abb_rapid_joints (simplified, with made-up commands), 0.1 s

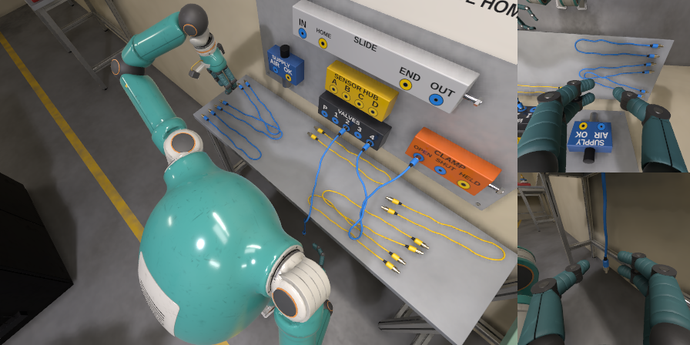R joints -1 22 -17 81 138 -48 -55, 250 -117 485, 56 81 -16, 82 -57 1, 40, tips 0 -29 146, 12 28 146, -12 28 146. L joints 111 112 -35 125 126 -110 -36, 336 333 1058, 13 0 -99, -1 100 0, 25, tips 0 22 145, 12 -21 146, -12 -20 147. Torso joints 344. Base. Camera 12 -297 1675, 25 44 -86, 73 -67 -13
T_ROB_R: MoveAbsJ [-1.0,21.9,-17.1,80.6,138.1,-48.5,-55.1], v10, fine, tool0;
T_ROB_R: g_MoveTo 39.8;
T_ROB_R: Set_thumb [0.0,-29.1,145.6];
T_ROB_R: Set_index [11.5,27.6,146.4];
T_ROB_R: Set_middle [-11.5,28.0,146.4];
T_ROB_L: MoveAbsJ [110.6,111.5,-34.6,125.0,126.1,-110.2,-36.4], v10, fine, tool0;
T_ROB_L: g_MoveTo 25.2;
T_ROB_L: Set_thumb [0.0,21.8,145.4];
T_ROB_L: Set_index [11.5,-20.6,146.5];
T_ROB_L: Set_middle [-11.5,-20.4,146.8];
Set_torso [343.7];
Set_base [0.0,0.0,0.0];

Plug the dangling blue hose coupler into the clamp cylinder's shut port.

T_ROB_R: MoveAbsJ [4.7,17.3,-17.1,70.5,136.7,-49.5,-58.3], v500, fine, tool0;
T_ROB_R: g_MoveTo 39.9;
T_ROB_R: Set_thumb [0.0,-29.2,145.5];
T_ROB_R: Set_index [11.5,27.6,146.3];
T_ROB_R: Set_middle [-11.5,28.4,146.4];
T_ROB_L: MoveAbsJ [110.6,111.6,-34.7,125.0,126.1,-110.1,-36.4], v10, fine, tool0;
T_ROB_L: g_MoveTo 25.6;
T_ROB_L: Set_thumb [0.0,22.0,145.5];
T_ROB_L: Set_index [11.5,-20.8,147.0];
T_ROB_L: Set_middle [-11.5,-20.8,146.9];
Set_base [0.1,0.0,0.0];
